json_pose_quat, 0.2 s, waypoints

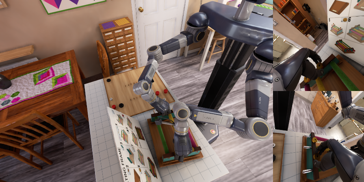R 515 33 981, 0 0 -100, -65 76 0, 24, tips 15 28 124, 24 66 125, 6 66 125, -10 40 66, -21 39 60. L 594 264 981, 0 0 -100, -49 -87 0, 23, tips 15 -28 124, 24 -65 125, 6 -65 126, -10 -40 66, -22 -40 59. Base. Camera 805 379 1715, -25 -60 -76, -87 49 -10
{"right": {"position": [0.515, 0.033, 0.981], "rotation": [0.000, 0.349, -0.937, -0.002], "gripper": 0.024, "thumb": [0.015, 0.028, 0.124], "index": [0.024, 0.066, 0.125], "middle": [0.006, 0.066, 0.125], "ring": [-0.010, 0.040, 0.066], "little": [-0.021, 0.039, 0.060]}, "left": {"position": [0.594, 0.264, 0.981], "rotation": [0.001, 0.968, -0.253, 0.001], "gripper": 0.023, "thumb": [0.015, -0.028, 0.124], "index": [0.024, -0.065, 0.125], "middle": [0.006, -0.065, 0.126], "ring": [-0.010, -0.040, 0.066], "little": [-0.022, -0.040, 0.059]}, "base": [0.000, 0.000, 0.000]}

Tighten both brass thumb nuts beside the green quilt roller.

{"right": {"position": [0.515, 0.032, 0.981], "rotation": [0.001, 0.296, -0.955, -0.002], "gripper": 0.018, "thumb": [0.015, 0.030, 0.124], "index": [0.024, 0.063, 0.125], "middle": [0.006, 0.064, 0.126], "ring": [-0.010, 0.040, 0.065]}, "left": {"position": [0.593, 0.264, 0.981], "rotation": [-0.003, 0.952, -0.305, 0.000], "gripper": 0.018, "thumb": [0.015, -0.031, 0.124], "index": [0.024, -0.062, 0.125], "middle": [0.006, -0.063, 0.125], "little": [-0.021, -0.040, 0.059]}}
